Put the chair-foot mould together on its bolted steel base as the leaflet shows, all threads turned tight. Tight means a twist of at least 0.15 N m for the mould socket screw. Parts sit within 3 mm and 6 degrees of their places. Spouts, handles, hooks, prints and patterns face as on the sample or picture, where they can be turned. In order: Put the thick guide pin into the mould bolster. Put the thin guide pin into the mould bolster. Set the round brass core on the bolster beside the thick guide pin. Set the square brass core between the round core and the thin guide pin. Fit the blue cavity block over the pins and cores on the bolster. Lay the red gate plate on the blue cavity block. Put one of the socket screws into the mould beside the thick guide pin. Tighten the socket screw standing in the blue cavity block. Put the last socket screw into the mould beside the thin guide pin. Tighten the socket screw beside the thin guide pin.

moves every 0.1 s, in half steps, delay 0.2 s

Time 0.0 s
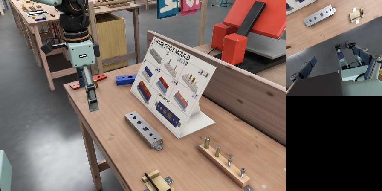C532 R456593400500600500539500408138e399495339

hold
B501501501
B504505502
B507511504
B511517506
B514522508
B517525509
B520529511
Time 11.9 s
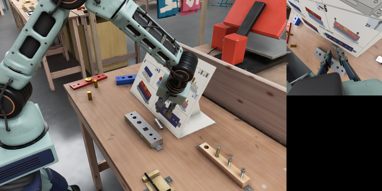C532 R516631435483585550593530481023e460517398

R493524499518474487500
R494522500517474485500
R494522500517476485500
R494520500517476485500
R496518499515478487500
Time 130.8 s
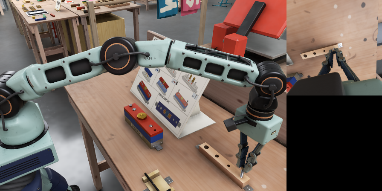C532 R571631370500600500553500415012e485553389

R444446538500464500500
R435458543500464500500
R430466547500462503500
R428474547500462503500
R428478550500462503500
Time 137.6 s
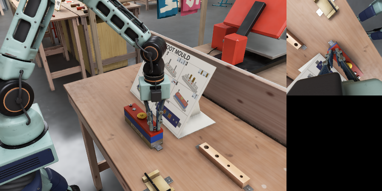C532 R506632414499600501401499511012e438513434

R500504497497602500500
R500504497496596499500
R500502497496560499500
R500502497497522500500
hold
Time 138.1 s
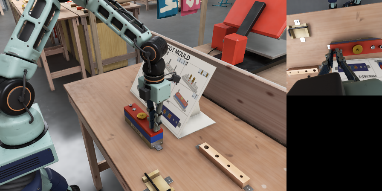C532 R506632414499600501443499582012e437518444

hold
R501498496497496500510
R501496496497486500507
R500496497497452500500
R500498500500416500500
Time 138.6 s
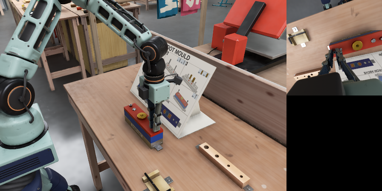C532 R506632414499600500449499586018e437519444

R500500500501400501500
R501500499500398503500e502478463
R501500501499396501500
R500500503501396501500
R500500500501396501500
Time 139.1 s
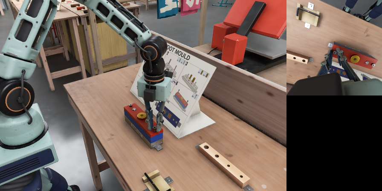C532 R506631413499600499402499521019e437513434

R500500500501398501500
R500500500500398503500e504488470
R500500500500398503500
R500500500501398501500
R500500500501396501500
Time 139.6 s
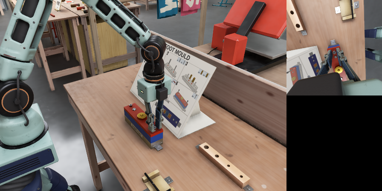C532 R506631413499600499428499430019e438508424

R500500500501398501500
R501500501501398501500
R500502500501398501500e502494480
R500500500500396500500
R499500501500396500500
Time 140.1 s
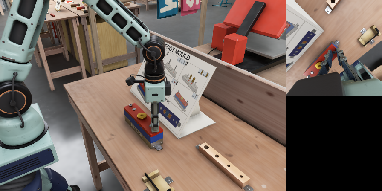C532 R507631413499600500518500402019e439506416

R499500501500396503500
R500502500500398503500
R500500500501398501500
R499500499501396501500
R500500500500396500500
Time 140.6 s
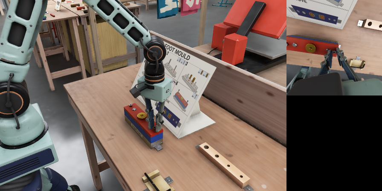C532 R506631414499600499592500461019e440505410

R501500501500398500500
R499500501501398501500
R500500500501396501500e504500484
R500502500501396501500
R500502503501396501500
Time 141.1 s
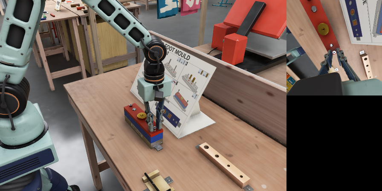C532 R506631413499600500584501555019e441505404

R501500499500402500500
R500500500500438500500
R500500500500484500481
R500500500500540500500
R500500500500582500500
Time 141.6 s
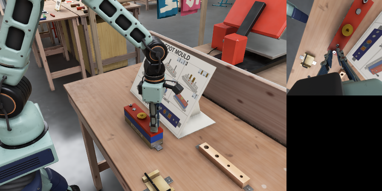C532 R506631414499600499522501598019e442505400

R500500500500602500500
R500500500499604499500
R500500500499604499500
R500500500499606499500
R500500500499606499500
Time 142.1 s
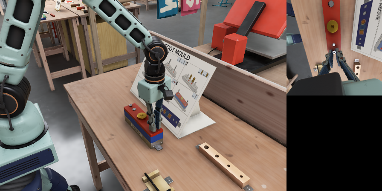C532 R506632413499600500585501552012e441505405

R500500500499606499500e494502530
R500500500499602499500
R500500500497604497500
R500500500497604497500
R501500499497604497500
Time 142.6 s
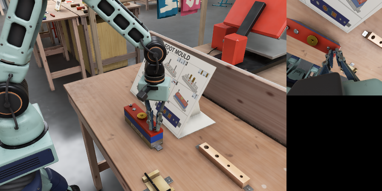C532 R506632413499600501590501456012e440505411

R501500499496604499500
R501500499496606499500
R501500499496602499500
R501500499496602499500
R503500497496604499500
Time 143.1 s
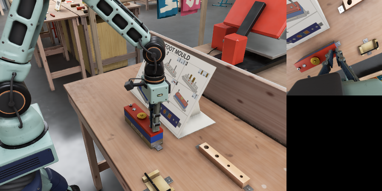C532 R506632414499600501512501401012e439507418

R503500497496604499500e494510541
R501500496496604499500
R501498496496606499500
R501498496496606499500
R501498496496604499500
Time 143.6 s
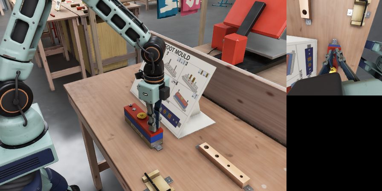C532 R506632414500600501424500435012e438509426

R501498496496604499500
R500498494496604499500
R500498494497604497500e496526548
R500498494497604497500
R500498494496606499500
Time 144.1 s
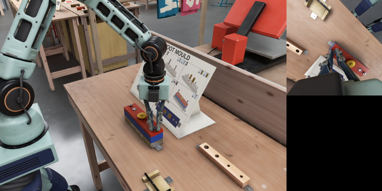C532 R506632414499600501404499529012e437514437

R500498494496596499500
R500498494496558499500
R500498494496522499500
hold
hold
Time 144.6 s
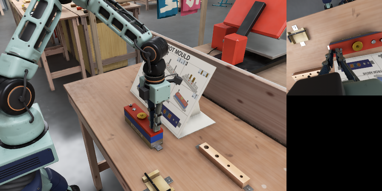C532 R506632414499600501451499587012e437520445

R498496496497496500510
R498494496497486500507
R500496497497450500500
R499500501499414501500
R500502500499400501500
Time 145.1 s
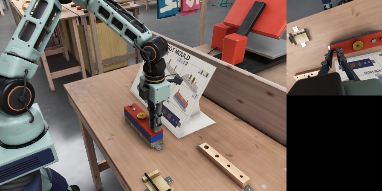C532 R506631413499600500448499586022e437519444

R500500500501396501500
R500500500501396501500e502480463
R500500500501398501500
R499500501500396503500
R500500500499398501500
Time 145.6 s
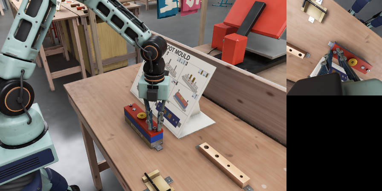C532 R506632414500600500400500502019e437512432

R500500500500396500500
R499500501501398501500
R500500500500400503500
R500500500500398503500
R500502500501396501500
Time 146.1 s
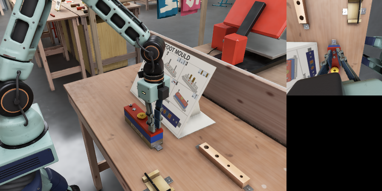C532 R506631414500600499436500423019e438508424

R500500500501396501500
R500500500501398501500e505496480
R501500501501396501500
R499500501500396503500
R500500500499398501500
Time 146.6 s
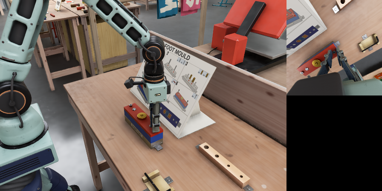C532 R506632414500600500537500407019e440506415

R500502500501396501500
R500502500501398501500
R500500500501396501500
R499500501501396501500
R500500500500398500500
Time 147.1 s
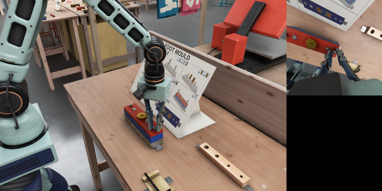C532 R506632413499600500595500470019e441505410

R500500500500396500500
R500500500501396501500e502500486
R500500500501398501500
R500500503501396501500
R500500500500402500500
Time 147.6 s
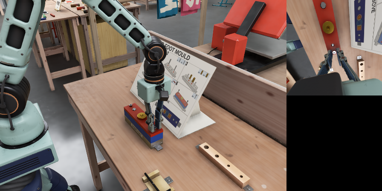C532 R506632413499600500571501570019e442505403

R500500500500438500500
R500500500500482500481
R500500500500540500500
R500502500500584500500
R500502500500602500500
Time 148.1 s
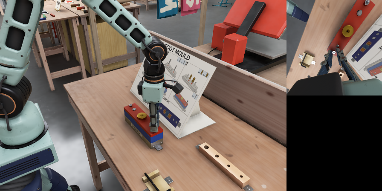C532 R506632414500600499527501596016e442505401

R500502500499604499500
R500502500499602499500
R500502500499604499500
R500500500499604499500
R500500500499604499500
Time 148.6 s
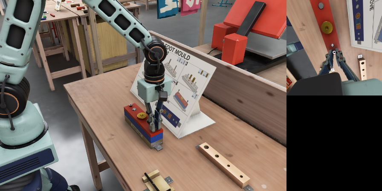C532 R506632413499600500591501542011e441505405

R500500500499602499500
R500500500497602497500e494502530
R500500500497606497500
R500500500497604497500
R500500500499604499500
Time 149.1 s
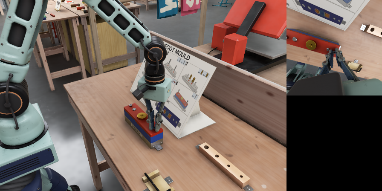C532 R506632414499600500580501439011e440506413

R500500500499606499500
R501500499496604499500
R501500499496604499500
R501500499499604499500e495510537
R501500499499604499500
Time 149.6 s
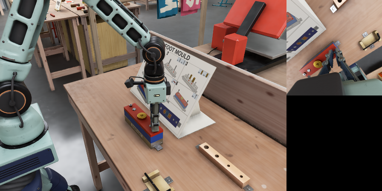C532 R506632414499600500502500400011e439507418

R501500499496602499500
R501500499497604497500
R500500497497604497500
R500500497499606499500
R500500497497606497500
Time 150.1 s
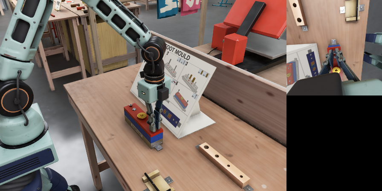C532 R506632414499600500418500443011e438509427

R500500497497604497500
R500500497497604497500
R500500497497604497500e493528548
R500500497497602497500
R500498497496598499500
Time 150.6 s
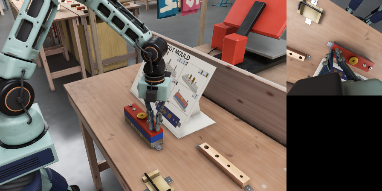C532 R506632414499600501408499539011e438514437

R500498497496560499500
R500498497496522499500
hold
hold
R500496497497494500510
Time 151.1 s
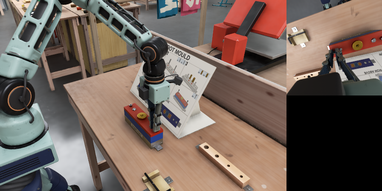C532 R506632414499600501452499588011e437520445

R500496497497484500508
R499496499497450500500
R499500501499414501500
R499502501500396503500
R500500500501394501500
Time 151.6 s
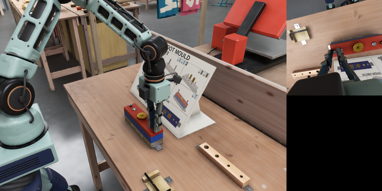C532 R506632414500600499431500572019e437517441

R500500500501396501500e503478462
R500500500500396503500
R501500501500396503500
R500500500501396501500
R500500500501396501500
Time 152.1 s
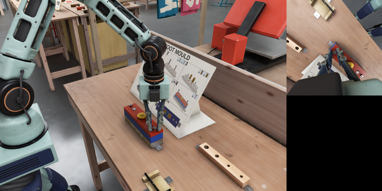C532 R506632414499600499402499480019e438511430

R499500501501396501500
R501500501501396501500
R500500500500396503500
R500500500500396503500e504494479
R500500500501396501500
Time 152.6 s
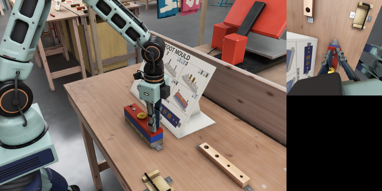C532 R506632414500600500463499407019e439507420

R500502500501396501500
R500502500501396501500
R499500501501394501500
R499500501501396501500
R500500500500396500500
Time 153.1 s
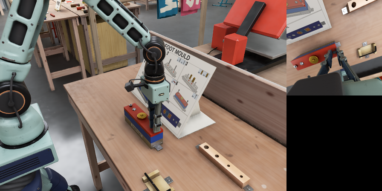C532 R506632414499600500558500419019e440506413

R501500501500394500500
R500500500501396501500e504500484
R500500500501396501500
R500500500501396501500
R500500500500396500500
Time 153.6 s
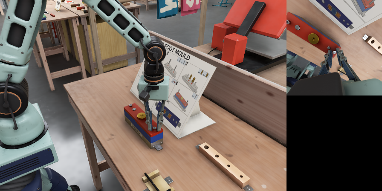C532 R506632414500600500600500495019e441505408

R500500500500396500500
R500502500501404501500
R500500500501440501500
R500500500500484500481
R499500501499538499500
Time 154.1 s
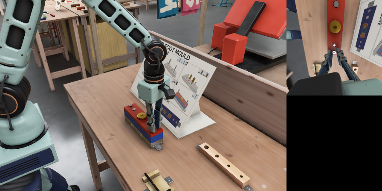C532 R506632414499600500560501580019e442505403

R500500500499584499500
R501500501500602500500
R501500501500606500500
R500500500499608499500
R500500500499604499500
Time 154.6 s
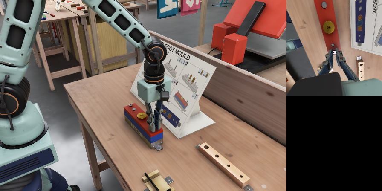C532 R506632414499600500592501539011e441505406

R500500500499604499500e495502528
R500500500499606499500
R500500500497604497500
R500500500497606497500
R500500500497606497500
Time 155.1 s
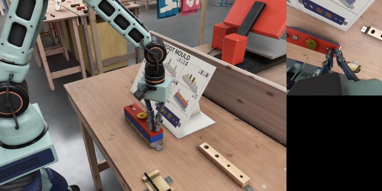C532 R506632414499600501582501443011e441506412

R500500500497606497500
R500500500497604500500
R500500500497604500500
R500500500497606500500
R500500500499606499500e494512538
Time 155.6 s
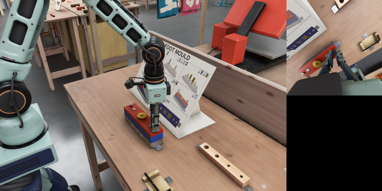C532 R506632414499600501496500400011e439507419

R500500500499606499500
R500498500496604499500
R500498500496606499500
R500498500499606499500
R499498499500606497500
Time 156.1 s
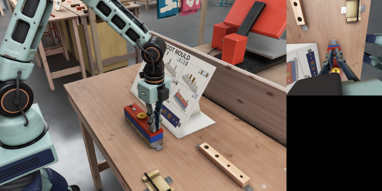C532 R506632414499600500413499450011e438511429

R500498497500606497500
R500498497497604497500
R501498499497606497500e494526550
R501498499497606497500
R501498499497598497500
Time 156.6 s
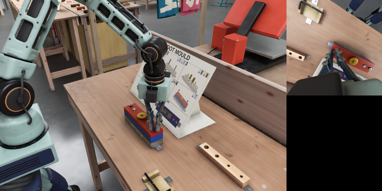C532 R506632414499600501412499547011e438516440

R501498499497560497500
R501498499496520499500
hold
hold
R500496497499494499510
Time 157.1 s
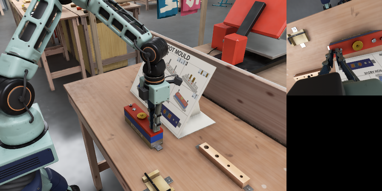C532 R506633414499600501452499587011e438520445

R500492497499484499508
R499494499497450500500
R499500501499414501500
R500502500499400501500
R500500500500396503500e502478463
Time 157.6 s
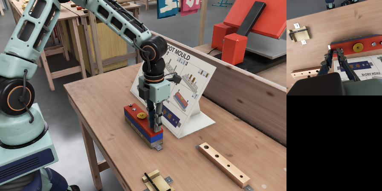C532 R506632414500600500430500571019e437516441

R499500501500394503500
R501500501501396501500
R500500500501396501500
R500500500501394501500
R500500500501396501500
